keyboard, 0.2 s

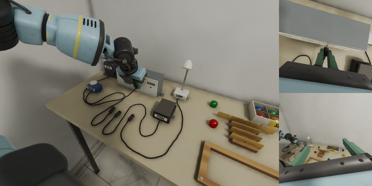R 393 13 -118, 13 7 99, 98 -18 -12, 110. L -10 342 493, 22 90 37, 87 0 -50, 13. Base. Head 33 38. Camera 1242, 0 62 79, 100 0 0

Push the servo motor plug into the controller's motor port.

L> d3 w5 x13
